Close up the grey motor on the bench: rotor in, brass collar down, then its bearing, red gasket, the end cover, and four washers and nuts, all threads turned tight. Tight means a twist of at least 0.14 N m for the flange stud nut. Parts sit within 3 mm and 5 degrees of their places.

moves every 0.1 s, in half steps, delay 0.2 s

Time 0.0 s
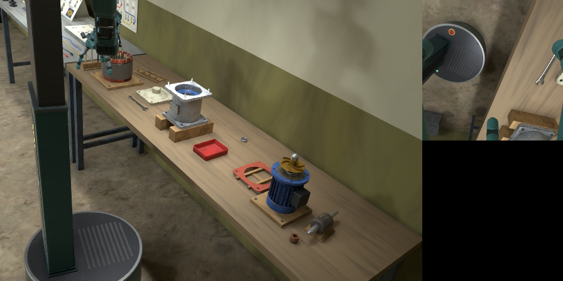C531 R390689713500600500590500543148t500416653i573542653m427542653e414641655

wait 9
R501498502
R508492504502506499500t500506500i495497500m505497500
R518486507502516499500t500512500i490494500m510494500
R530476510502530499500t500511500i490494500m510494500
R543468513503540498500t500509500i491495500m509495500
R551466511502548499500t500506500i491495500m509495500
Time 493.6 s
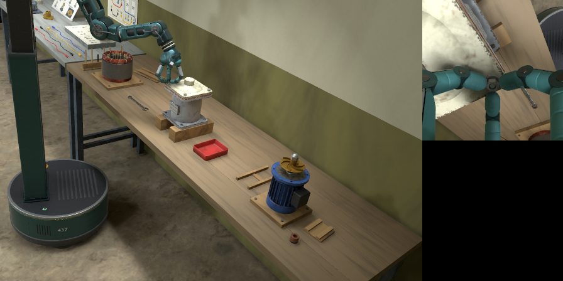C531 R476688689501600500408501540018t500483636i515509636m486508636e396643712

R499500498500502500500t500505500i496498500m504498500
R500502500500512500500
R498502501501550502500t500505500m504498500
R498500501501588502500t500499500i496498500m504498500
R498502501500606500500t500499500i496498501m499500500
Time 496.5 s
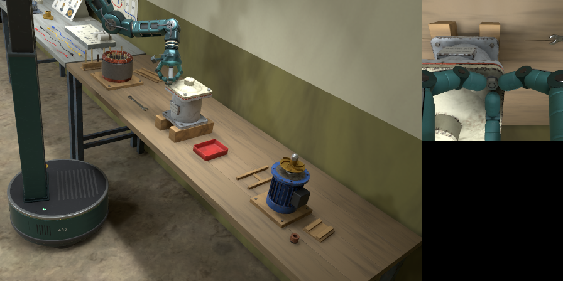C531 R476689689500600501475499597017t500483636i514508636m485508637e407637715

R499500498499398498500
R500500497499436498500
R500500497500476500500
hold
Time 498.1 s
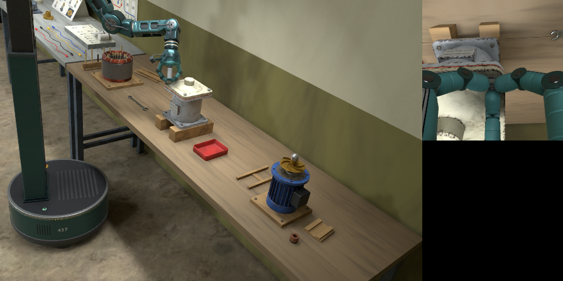C531 R476689689501600500502500600009t500487636i510506636m489506637e410634715

R500502500500600500500
R500502500501566502500
R499502498501526502500
hold
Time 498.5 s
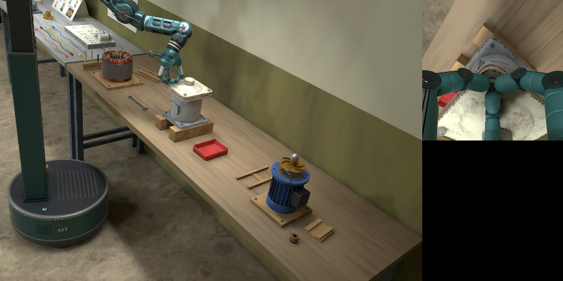C531 R476689689501600500573499568008t500487636i510506636m489506637e424619711

Ri495497497m506496496
Ri496498498m505497497
R500502500500496500500t500501499i498499499m502499499
R500500500500490500500t500499500i501500500m499500500
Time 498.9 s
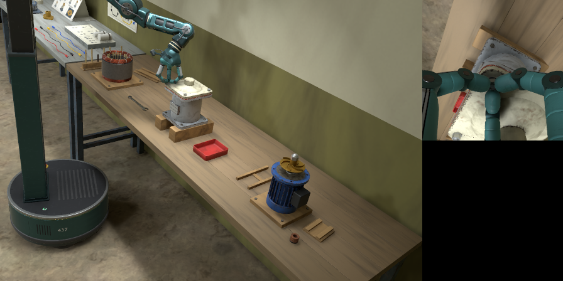C531 R476689689500600500581500559008t500488636i510506636m489506637e427615710

R500502500500454500500t500498500i501501500m499501500
R500502500500414500500t500497500i502501500m498501500
R498500501499394498500t500497500i503501500m497502500
R498500501499390498500t500497500i503502500m497502500
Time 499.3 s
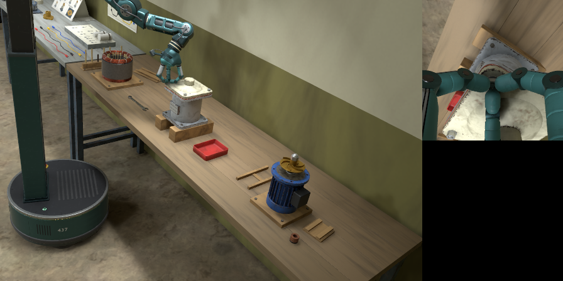C531 R476689689500600500571500570009t500487636i511506636m489507637e424619711

R500500500499388498500
R499500498499388498500
R499500498499388498500
R499500498498390501500
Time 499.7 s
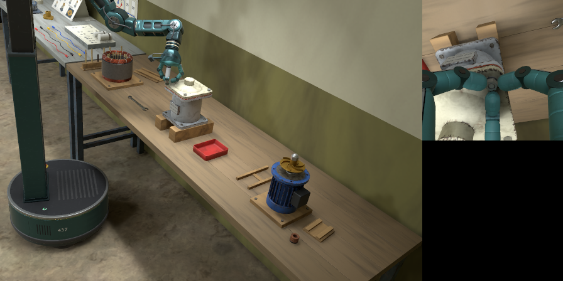C531 R476689689500600501498499600017t500483636i514508636m486508637e410635715

R499500498498390501500
R500500500499394498500
R499500498499432498500
R500500497499474498500
